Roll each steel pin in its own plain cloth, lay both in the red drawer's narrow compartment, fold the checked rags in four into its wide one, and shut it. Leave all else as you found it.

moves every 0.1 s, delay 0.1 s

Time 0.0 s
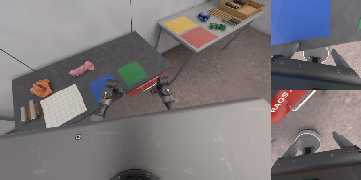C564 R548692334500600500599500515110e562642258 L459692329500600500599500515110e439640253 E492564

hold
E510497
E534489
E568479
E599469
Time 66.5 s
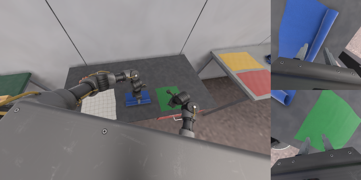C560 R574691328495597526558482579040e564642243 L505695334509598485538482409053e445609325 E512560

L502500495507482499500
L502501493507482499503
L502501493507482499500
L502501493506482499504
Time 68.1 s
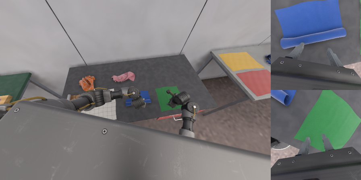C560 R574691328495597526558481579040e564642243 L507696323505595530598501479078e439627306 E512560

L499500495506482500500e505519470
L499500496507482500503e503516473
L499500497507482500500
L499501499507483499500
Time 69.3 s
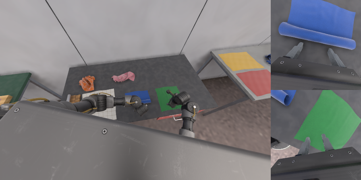C560 R574691328495597526558482579040e564642243 L507704323494590542599500515085e442629303 E512560

hold
hold
hold
L499500504
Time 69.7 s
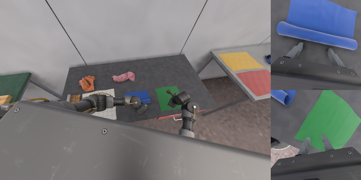C560 R574691328495597526558481579040e564642243 L507705323494591542599500515085e442629303 E512560

R500500500 L499500507
L498500510
L498500510
L498499510
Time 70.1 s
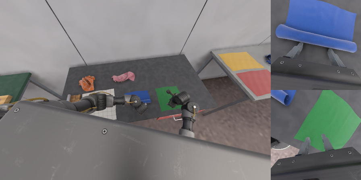C560 R574691328495597526558481579040e564642243 L506705326494591542599500514085e441628305 E512560

L498499510
L498500510
L498500511
L498500511
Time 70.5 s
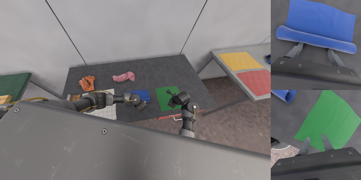C560 R574691328495597526558481579040e564642243 L505705330494591542599500514085e441627306 E512560

L498500511
L499500510
L499500509
L499500507
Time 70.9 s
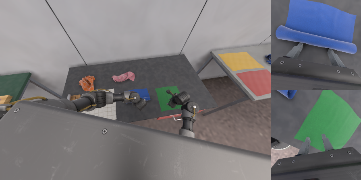C560 R574691328495597526558481579040e564642243 L505705334494591542599500514085e441626308 E512560

hold
hold
hold
hold
L501495497505500501500
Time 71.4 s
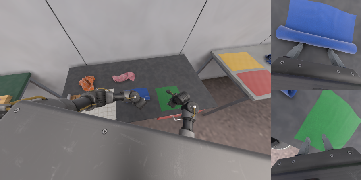C560 R574691328495597526558481579040e564642243 L505705335494591542599500514085e441625308 E512560

L502491494510500502500
L502488496515500503500
L500488501517500503500
L499489504519500503500
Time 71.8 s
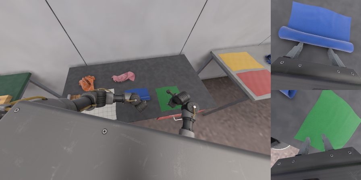C560 R574691328495597526558481579040e564642243 L505701333491584554599501515085e443624310 E512560

L498492506518500502500
L499498507512500501500
L498503509506500501500
L499502510
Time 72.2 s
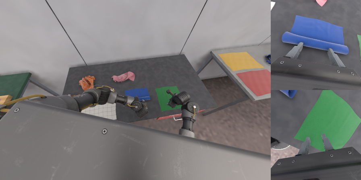C560 R574691328495597526558481579040e564642243 L504699336490571570599500515085e448621313 E512560

L498499511
L498496512499500500500
L498495513
L498495514
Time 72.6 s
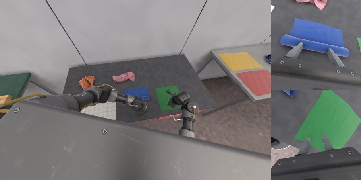C560 R574691328495596526558481579040e564642243 L504699340490571570599500514085e447619315 E512560

L498496514
L497496513
L497497513
L498498514
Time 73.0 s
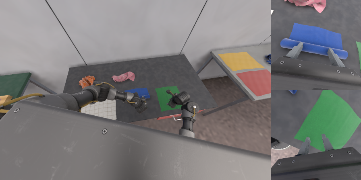C560 R574691328495597526558481579040e564642243 L503697345490571570599500514085e445618317 E512560

L498499513
L499500508
L500500503
hold
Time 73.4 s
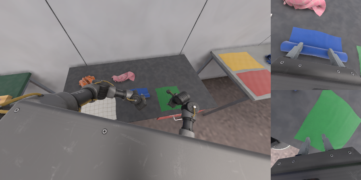C560 R574691328495597526558482579040e564642243 L503696349489571570599500515085e445616318 E512560

hold
hold
hold
hold
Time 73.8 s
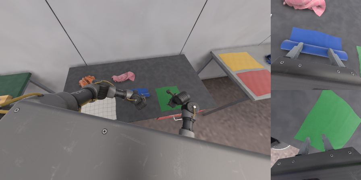C560 R574691328495597526558481579040e564642243 L503696349489571570599501514085e445616319 E512560

hold
L499500505
L498501510
L497502514
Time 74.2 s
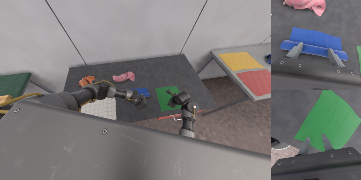C560 R574691328495597526558481579040e564642243 L503696350489571570599500514085e445616319 E512560

L498503514
L498504513
L498505512
L498505512
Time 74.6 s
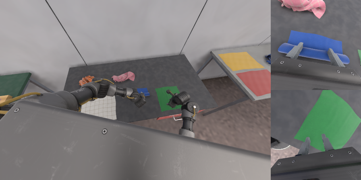C560 R574691328495597526558481579040e564642243 L502698355489571570599500515085e446614321 E512560

L498505513
L499505513
L499505512
L498505512
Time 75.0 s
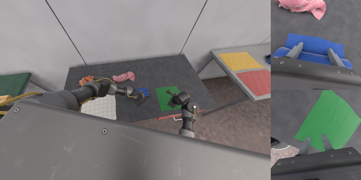C560 R574691328496597526558481579040e564642243 L501700360489571570599501514085e448613321 E512560

L497505512
L498505512
L498505511
L499503507
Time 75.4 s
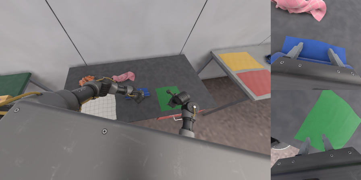C560 R574691328495597526558481579040e564642243 L500702365489571570599501515085e449612322 E512560

hold
hold
L500499500
hold
L500497503
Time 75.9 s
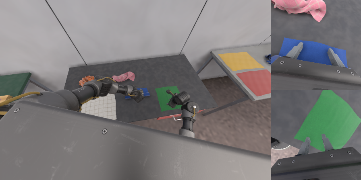C560 R574691328495597526558481579040e564642243 L500702366489571570599501514085e449612322 E512560

L499493507
L499488504
L500484493e492496505
L502483481
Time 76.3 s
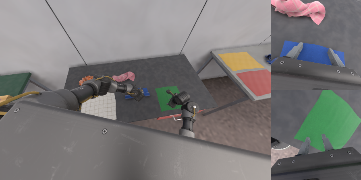C560 R574691328495597526558482579040e564642243 L500698367490571570599500514085e447611323 E512560

L504484472
L505493467
L505506466
L504513473
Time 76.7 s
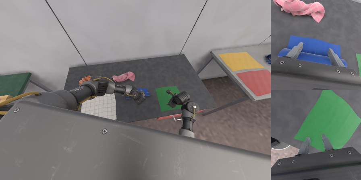C560 R574691328495597526558481579040e564642243 L502695356490571570599500514085e445614321 E512560

L503509485
hold
hold
hold
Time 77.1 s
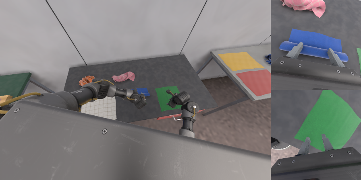C560 R574691328495596526558481579040e564642243 L502697352490570570599500515085e446615320 E512560

L500503500
hold
L499503504
L498504509
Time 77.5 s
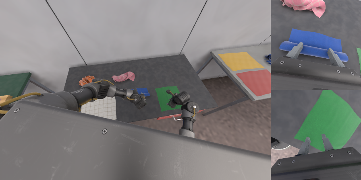C560 R574691328495596526558481579040e564642243 L502696352490570570599500515085e446615320 E512560

L498506513
L498507513
L498508512
L498508512
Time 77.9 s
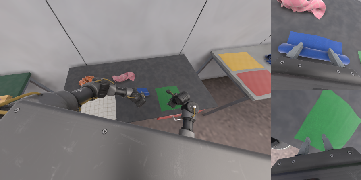C560 R574691328495597526558481579040e564642243 L502698357489570570599500515085e446614321 E512560

L498508511
L498508511
L498508512e507496503
L498508512e507496502
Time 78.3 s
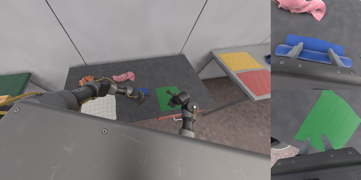C560 R574691328496597526558481579040e564642243 L501700362489570570599500515085e448612322 E512560

L498508512e507497501
L498508511
hold
L499505502
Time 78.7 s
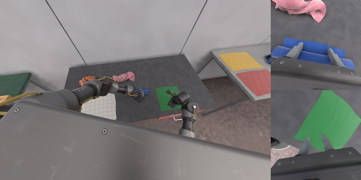C560 R574691328495596526558481579040e564642243 L500702367489570570599500515085e450611323 E512560

hold
hold
hold
L499497504
L498491508
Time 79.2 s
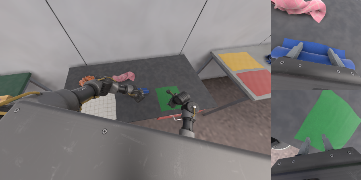C560 R574691328495597526558481579040e564642243 L500701367490571570599500515085e450611323 E512560

L499485505
L501483495
L502485485
L503489479
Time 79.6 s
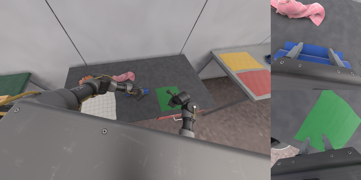C560 R574691328495597526558482579040e564642243 L500696367490571570599500514085e446610324 E512560

L504496473
L504502472
L503510475
L503515482
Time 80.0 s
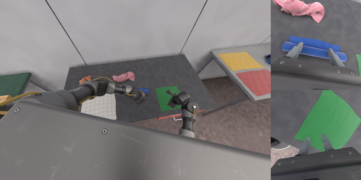C560 R574691328495597526558481579040e564642243 L502695357490571570599500514085e445614321 E512560

L501515493
L500511502
L498504510
L498498512
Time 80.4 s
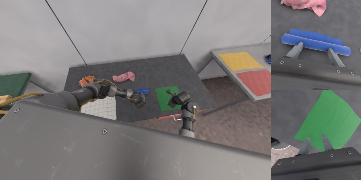C560 R574691328495597526558481579040e564642243 L502700355489571570599500514085e447615320 E512560

L497497514
L497497515
L497497515
L497497514
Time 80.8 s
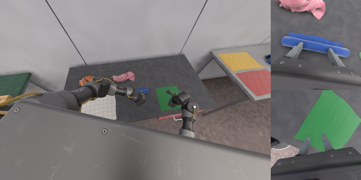C560 R574691328495596526558481579040e564642243 L501698359490571570599500514085e446613322 E512560

L497497514
L497498515
L497499515
L497500515
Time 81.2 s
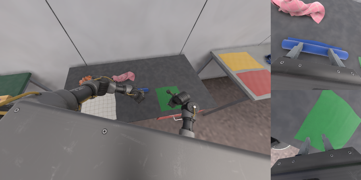C560 R574691328495597526558481579040e564642243 L501697364490571570599500514085e446611323 E512560

L497501514
L498502514
L498502513
L498503513
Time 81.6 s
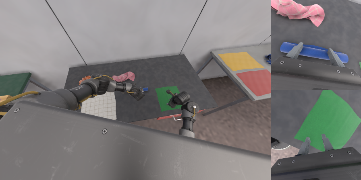C560 R574691328495597526558481579040e564642243 L500697370489571570599501514085e447610324 E512560

L498504512
L498504512
L499504512
L498504512
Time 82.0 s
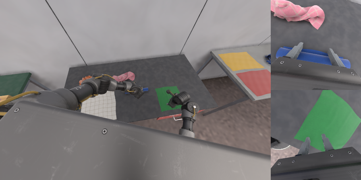C560 R574691328495597526558481579040e564642243 L499698374489571570599501514085e448610324 E512560

L499503508
hold
hold
hold
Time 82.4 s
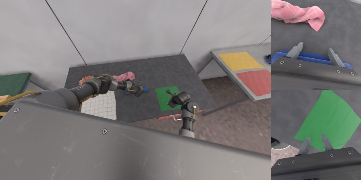C560 R574691328495597526558481579040e564642243 L499700377489571570599501514085e449609324 E512560

L500494497
L500490494
L501488491
L501490488
